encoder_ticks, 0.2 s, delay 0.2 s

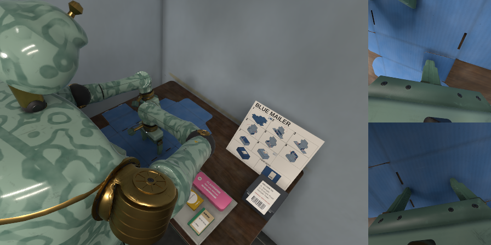R joints 75 3 -95 74 94 -93 118, 466 32 735, 1 0 -100, 27 96 0, 100. L joints 63 11 -46 47 88 -97 35, 606 117 746, -3 -31 -95, 28 91 -31, 0. Torso joints 274. Base. Camera -45 -363 1532, 64 31 -71, 50 -86 8
2898,2081,968,2889,3113,993,3396,100,2765,2170,1519,2587,3053,940,2442,0,274,0,0,2048

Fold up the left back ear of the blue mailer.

2886,2077,962,2876,3103,1002,3388,100,2774,2216,1523,2721,3116,833,2569,0,273,0,0,2048
